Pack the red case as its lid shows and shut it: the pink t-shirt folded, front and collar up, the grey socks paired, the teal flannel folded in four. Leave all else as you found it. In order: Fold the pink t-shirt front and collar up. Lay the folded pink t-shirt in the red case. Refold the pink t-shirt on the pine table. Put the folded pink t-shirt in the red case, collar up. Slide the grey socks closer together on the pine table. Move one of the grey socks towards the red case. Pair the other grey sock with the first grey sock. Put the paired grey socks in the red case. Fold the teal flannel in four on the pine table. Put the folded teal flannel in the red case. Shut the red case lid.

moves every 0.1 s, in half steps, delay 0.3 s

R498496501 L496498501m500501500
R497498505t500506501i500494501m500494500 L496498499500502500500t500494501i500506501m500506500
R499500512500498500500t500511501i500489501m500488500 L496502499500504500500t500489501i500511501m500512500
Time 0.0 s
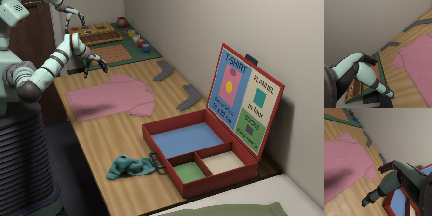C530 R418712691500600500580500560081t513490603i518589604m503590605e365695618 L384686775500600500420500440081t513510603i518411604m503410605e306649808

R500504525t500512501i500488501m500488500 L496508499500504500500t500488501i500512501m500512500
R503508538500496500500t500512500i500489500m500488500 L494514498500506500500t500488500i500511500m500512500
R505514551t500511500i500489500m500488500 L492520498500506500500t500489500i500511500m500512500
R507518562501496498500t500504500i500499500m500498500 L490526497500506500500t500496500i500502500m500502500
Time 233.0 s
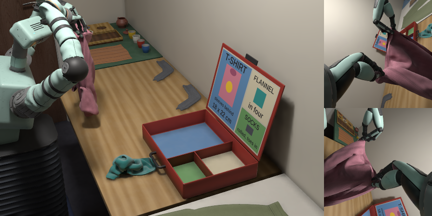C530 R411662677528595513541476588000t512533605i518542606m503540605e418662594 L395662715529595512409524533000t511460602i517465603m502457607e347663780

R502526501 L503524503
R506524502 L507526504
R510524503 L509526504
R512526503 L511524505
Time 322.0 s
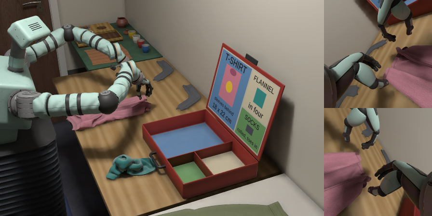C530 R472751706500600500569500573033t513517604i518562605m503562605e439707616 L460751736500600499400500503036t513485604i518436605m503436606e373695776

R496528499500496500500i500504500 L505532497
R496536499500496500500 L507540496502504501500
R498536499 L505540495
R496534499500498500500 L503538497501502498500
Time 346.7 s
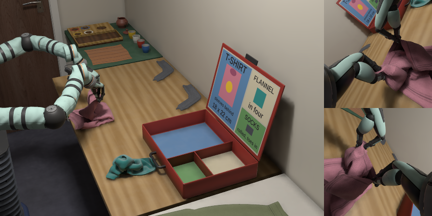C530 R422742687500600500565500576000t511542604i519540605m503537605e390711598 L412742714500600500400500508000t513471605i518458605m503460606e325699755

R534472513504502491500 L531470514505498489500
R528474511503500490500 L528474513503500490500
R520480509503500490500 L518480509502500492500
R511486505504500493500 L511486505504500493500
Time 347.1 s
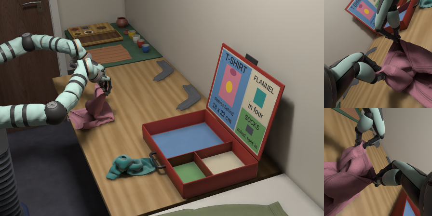C530 R431736691507600503565493576000t511542604i519540605m503537605e390709603 L420735718507600503401507507000t513471605i518458605m503460606e328698752

R504492501
hold
hold
hold
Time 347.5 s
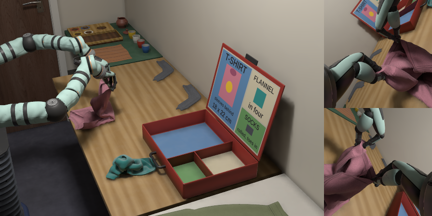C530 R435733693513599505564488576000t511542604i519540605m503537605e390709604 L425732720512599505401512508000t513471605i518458605m503460606e329697751

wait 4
R493500496502502494500 L493502496502500494500
R486506492505502489500 L486508492503500488500
R479514486506500485500 L476514490506500485500
R471518484506500483500 L469520486506498483500
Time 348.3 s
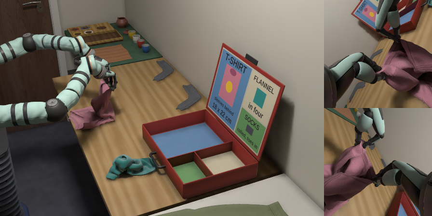C530 R435733693513599506564487576000t511542604i519540605m503537605e390709604 L424732720513599506401513508000t513471605i518458605m503460606e328698751

R466524481506502483500 L463526482507498481500
R464528480508502484500 L461530482507500481500e484516521
R464530480509500482500 L463532482506500483500
R465528483507500481500 L465530483506498483500
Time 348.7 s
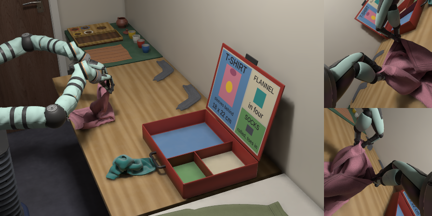C530 R431737690525596510562476574000t511542604i519540605m503537605e390714595 L420736717525596510403524508000t513471605i518458606m503460606e323700757

R469526486506502483500e493528478 L467526485509498482500
R471526486508502484500e493530480 L468526488509500482500
R468526488509500482500 L468526490507500481500
R470528488507500481500 L470528488507500481500
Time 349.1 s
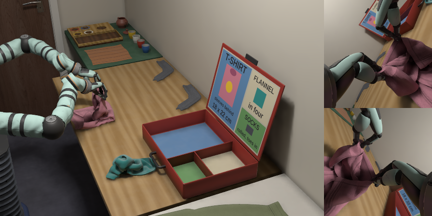C530 R424743686539591516559463572000t511542604i519540605m503537605e389721587 L412743714538591516408537508000t513471605i518458605m503460606e320705761

R472528489507502481500 L472526489507498481500
R470526488509502482500 L472526489507498481500
R470524488509500482500 L470526488507500481500
R471524486507500481500 L468524488507500481500
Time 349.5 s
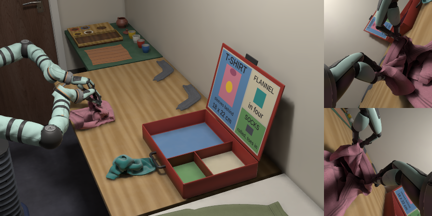C530 R418749684551583521553450569000t511542604i519540605m503537605e387730583 L406749712551584521414550511000t513471605i518458605m503460606e318714763

R469522486506502483500 L468522488507498481500
R464522487508502484500e484538490 L466522487506498483500e495540497
R462522486508502484500 L462522486506500483500e493538496
R463520484508502484500 L463520484506500483500e491542496
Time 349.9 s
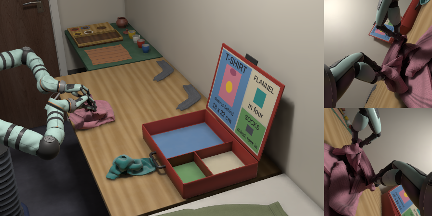C530 R412755681562574526546439565000t511542604i519540605m503537605e383739580 L400755709562574526422561513000t513471605i518458605m503460606e315725764

R465518485508500484500 L464518487506498483500e489542493
R469516486506500485500 L466516487506498483500e491538494
R476512490505500487500 L476512490504500485500
R485508494505502489500 L485508494503500488500
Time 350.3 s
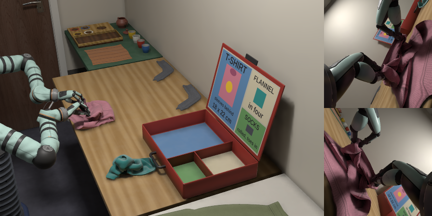C530 R405760678571564529538430560000t511543603i519539605m503537605e379747577 L393760706571564529430570516000t513471605i518458605m503460606e313734763

R492502498 L492502498
R496498499501500498500 L496500499
hold
hold
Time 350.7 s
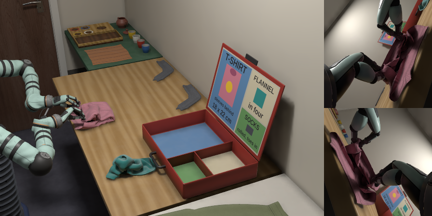C530 R400763676576556531532425557000t511543603i519539605m503537605e376752576 L388762704576556532437576518000t513471605i518458605m503460606e312738762

R495498497499500502500 L496496499
R489498495 L494498498
R482496491499500504500 L491500496499500502500
R476496490498500506500 L489500495
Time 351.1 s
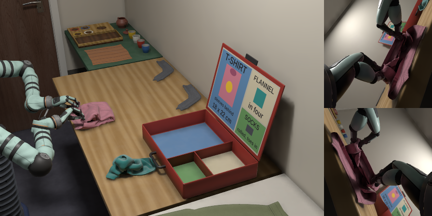C530 R400762676576556532532425557000t511544603i519539604m503538605e376752575 L388763704576556532437576518000t513471605i518458605m503460606e312739762

R476498490498500506500 L489500495499500502500
R476498490499500504500 L489502495499500502500
R482498491497500503500t508530479i496478486 L490500497499500502500
R487498495m502487491 L492500498499500502500
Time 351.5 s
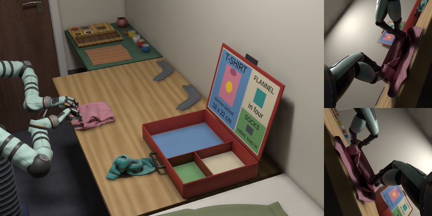C530 R396763674574559531534426558000t511547602i518538604m503538605e375753574 L387763704576557532436575517000t513471605i518458605m503460606e311740762

R493498496499500502500
hold
Ri496478485
Rm502490493
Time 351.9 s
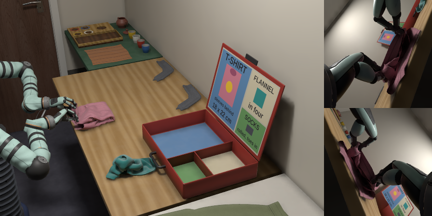C530 R393763672573561530536428559000t511548601i518537604m503538605e374754573 L385764703575559531435574517000t513471605i518458605m503460606e311740762

Rt508526481m501492495
hold
hold
hold
Ri496480487
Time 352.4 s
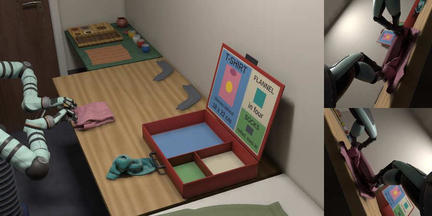C530 R393763672573562530536428559000t511551600i518536603m504533602e374754573 L385764703575559531435574517000t513471605i518458605m503460606e311740762

Rt507521486i497484490m501496497 L498496499t505463479i496524486m501512492
R496496499499500502500t504500498i499499498m499510502 L498496499499500502500t502482492i499506496m500497498
R496494499499500504500t502474505i501521504m499525504 L496494499497500503500t500507499i500485500m500483500
R496494499499500504500t502462505i501525503m499527504e505492503 L496492499497500503500t500517500i500479500m500475501
R496494499497500503500t502457506i502530502m499529505 L496494499499500504500t500520500i499477499m500479499
R496492499497500503500t502452506i500534502m499534506 L494494498498500506500t500513500i499487499m500489499
R496492499498500506500t503445506i499539503m500537507 L494492498498500506500t500505500i499496500m500498499
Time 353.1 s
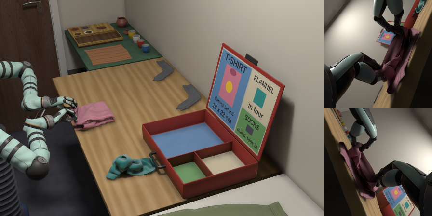C530 R392763672571563530538429560000t512550597i518539602m504538598e374754573 L385763703573561530433573516018t513475604i519446606m503444606e311740762

R496494499498500506500t502441506i499544503m500528507 L495490497499500504500t500501500
R496494499497500503500t508441506i498549503m501503502 L495492497497500503500t500499500
R496494499497500503500t503488500i499521497m500494501 L496494499497500505500t500499500i500501500
R496494499499500504500t499512502i501492502 L496494499
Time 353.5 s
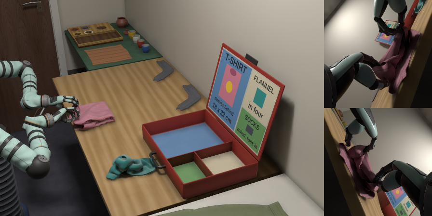C530 R392762672569567529540432561042t512515604i517566604m503572604e375753574 L384763703571564530431570515042t513488604i518434605m503434605e311739763

R496494499499500504500t497518503i502483504m500496500 L496494499499500504500
Rt499512501i501483503 Le504490499
Rt499506500
Ri500496500
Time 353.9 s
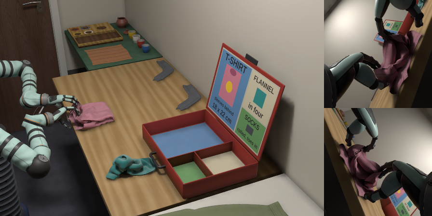C530 R391761672567569528542434562051t514507605i517575605m503566605e375753574 L383762702569567529428568514040t513487604i518434605m503434605e311739763

hold
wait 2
R495494497499502504500t500494500i500506500m500506500 L493492496497500503500t500506500i500495500m500495500
R491492496498502508500t500488500i500511500m500512500 L487490495494498509500t500511500i500489500m500489500
R487490495497502512500t500484500i500515500m500516500 L481490493493496513500t500516500i500484500m500484500
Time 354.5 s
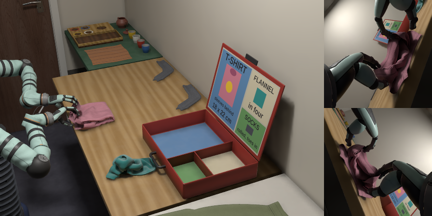C530 R391761672567569528543434562040t513513605i518566605m503565605e375752574 L383762702568567529428568514040t513487604i518434605m503434605e311738763

R486490492496502514500t500486500i500513500m500514500 L480488491493498513500t500514500i500486500m500486500
R487490493496502514500 L479488493492498514500
R489488495496502514500 L483486494492498514500
R495488497496502515500 L489488495492498516500
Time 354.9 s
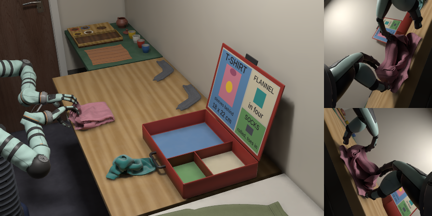C530 R389760671562574526548438563068t513499605i518580606m503579606e375753575 L380761701563573526423563510067t513500605i518420606m503421606e311738763

R501488498495502517500e512490511 L495488497492498516500e510484501
R504490501494504517500e513488514 L496488499491498518500e510482501
R504490501493504519500 L498490499491496518500e508484500
R504488501493502519500 L498490499492496516500
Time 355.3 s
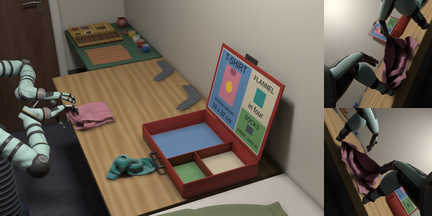C530 R388759669553582522556446563078t513494605i518585606m503585606e376753576 L377759700553582522416554505078t513506604i518415606m503416605e312737763

R504490501494502517500 L496492499492498516500
R502492501496502515500 L498492499492500514500
R502494501497502512500 L498492499495500513500
R500496500496500507500
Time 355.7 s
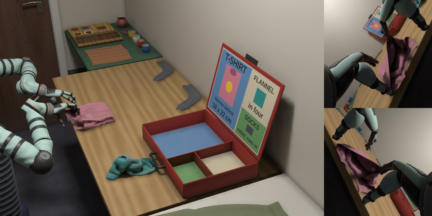C530 R389758669541589517564458565079t513494605i518585606m503585606e378751580 L377758700541589517409542500078t513506604i518415606m503415605e313734763

hold
R498496499500500500500
hold
hold
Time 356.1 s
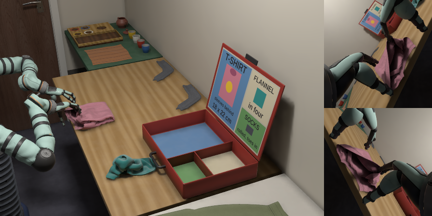C530 R389758670534593514567465565079t513494605i518585606m503585606e379750581 L376757700535593514406535498078t513506604i518415606m503415605e314732763

R495498497499500502500
R489502495498500506500
R484504492496500507500
R478506490496500509500
R478508490496500509500
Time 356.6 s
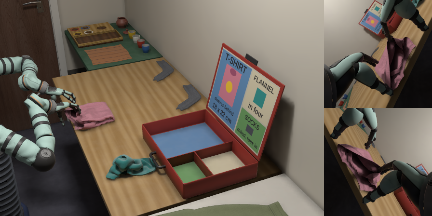C530 R388758669532594514568467565079t513494605i518585606m503585606e379750581 L376757700535593515406535498078t513506604i518415606m503415605e314732763

R478508490496500509500
R482506491496500509500
R487504495496500507500
hold
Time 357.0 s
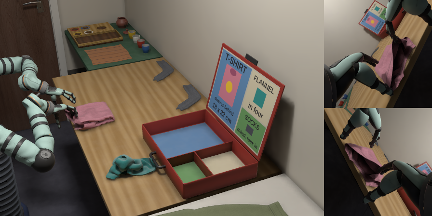C530 R384760667526596511570474566079t513494605i518585606m503585606e378751580 L376757700535593515406535498078t513506604i518415606m503415605e314732763

R496498499
hold
hold
Ri500499500
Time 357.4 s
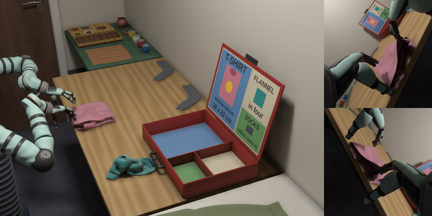C530 R382761666523597509571477567078t513494605i518585606m503585606e378751581 L376757700535593515406535498078t513506604i518415606m503415605e314732763

Ri500491502
Ri501479502
Ri501479502
Ri500479499
Ri499483498
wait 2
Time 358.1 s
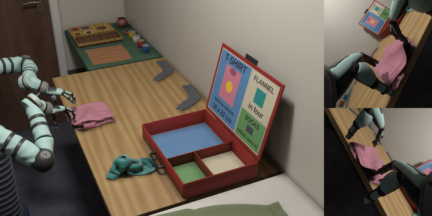C530 R382761666523597509571477567068t513494605i519564608m503585606e378751581 L376757700535593515406535498078t513506604i518415606m503415605e314732763

Ri500499499
Ri500500499
hold
hold
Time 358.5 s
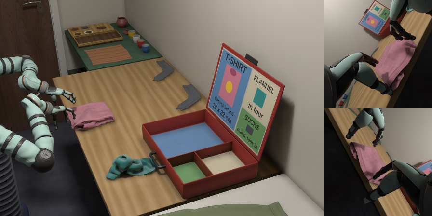C530 R382761666523597509571477567061t513494605i518550605m503585606e378751581 L376757700535593515406535498078t513506604i518415606m503415605e314732763

R501496498502500499500t500505500i500515502m500495500 L498498499t500503499i500497499m500497500
R502496499503500497500t500499500i500535500m500500499 L497500503t500505499i500496499m500495500
R506498500504500493500t500494499i500535499m500506500 L497502505501498498500i500496499
R510498501503500490500i500523497 L494504507
R514498502503500490500 L494504509501500498500
R516498502504500491500 L494506509
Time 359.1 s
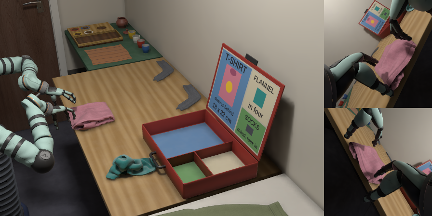C530 R383761666524596511570475566072t513495605i518574607m503583605e378751579 L376758700535593515407535498081t513510604i518412605m503412606e313733763

R516498502504502491500 L496506509501500498500
R514498502504500491500 L496508507
R514498504504500491500 L497508505501500498500
R514500504504500491500 L497508503
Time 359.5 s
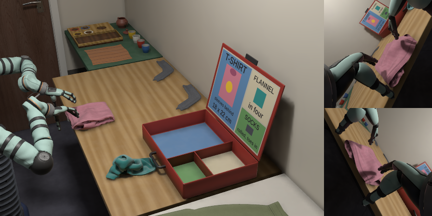C530 R387761666531594513568468566081t513490603i518589604m503590606e377752577 L376760702536592515407537498081t513511603i518411604m503411605e311734765

R512502503 L501510502501500498500
R512506503 L505512503
R511512505 L509514504
R509516504 L511514505
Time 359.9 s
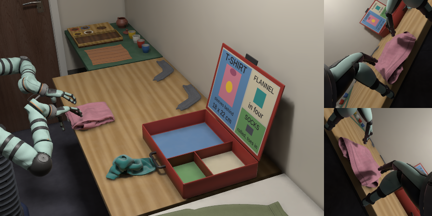C530 R390762667537592516566462564081t513489603i518589604m503590606e376752576 L375762703537592515407538498081t513511603i518411604m503411605e309735765

R507516504 L509514504
R503518503 L505514503
R499518502 L502514501
R498516499 L501516498e501504498
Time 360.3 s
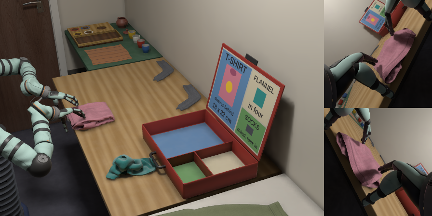C530 R393765668537591516566462565081t513489603i518589604m503590606e375753575 L378766704537592515408538498081t513511603i518411604m503411605e308737765

R498516499 L498518499
R498516499e499500498 L498516499
R498516499 L498516499
R498512499 L498514499
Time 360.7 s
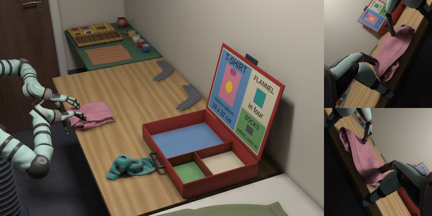C530 R394770669537591516566462564081t513489603i518589604m503590606e374755574 L379770705537591515408538498081t513511603i518411604m503411605e308738765

R498508499 L498510499
R498504499 L498504499
R498502499
hold
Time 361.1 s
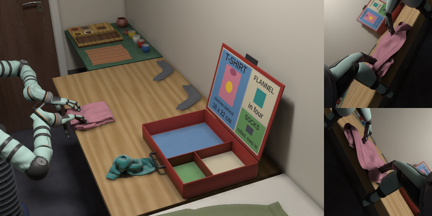C530 R394774669537591516566462564081t513489603i518589604m503590606e373755574 L379774705537591515408538498081t513511603i518410604m503411605e307740765

hold
Rm500499499
Li500501500
Rm501499500
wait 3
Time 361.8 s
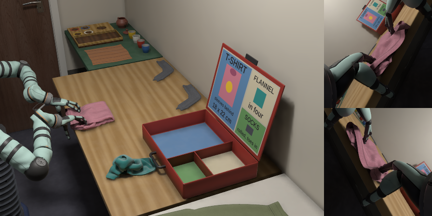C530 R394774669537591516566462564081t513490603i518589604m504590605e373755574 L379774705538591515408538498081t513511603i518411604m503410605e307740765

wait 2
Li500501500
Lm501500499
Li500502500
Rm499500500 Li500503501
Ri499499500 Li500504501
Li500506502m500500501
Rm500500501 Li500506502
Li500507502
Li500507501
Ri501500500 Li500507501
Rm501499500 L498500499i500506501
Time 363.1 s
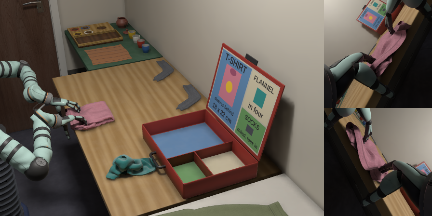C530 R394774669537591516566462564081t513490603i517589604m503590606e373755574 L379774705538591515408538498081t513511603i518417605m504410605e307740765

Li500506501m499500500
hold
Li500507502
Li500508502
Rm500499499
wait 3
Li500506501
hold
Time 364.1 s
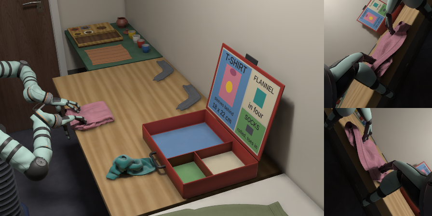C530 R394774669537591516566462564081t513490603i518589604m503590605e373755574 L379774705538591515408539498081t513511603i517418606m503410605e307740765

Rm500500501
hold
Rm499500501 Li500505501
hold
R498500499 L498504499
R498504499i500499500m500499500 L498506499i500505501
R496502499i500498500 L494504498
R492500498i500496501 L492504498i500505501
R489500495501500498500i500495501 L489504495502500501500
R485500494i500494502 L483504494i501506501
R483498494i500493502 L481502493
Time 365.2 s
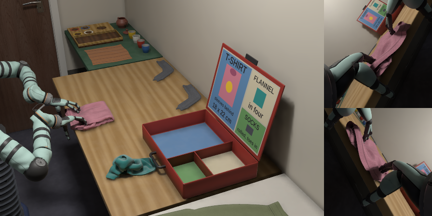C530 R393775669538591516566462564081t513489603i518589604m503591605e373756573 L378775705538591515408539498081t513511603i517416606m503410605e306741765

R483498494500500500500i500492502m501498500 L481502493500500500500m501500500
R487500495i500492502m501498500 L485502494i501507501
R489500495i500492502m501498500 L491502496i501508502e502498501
Ri500492502 L494502498m500501500
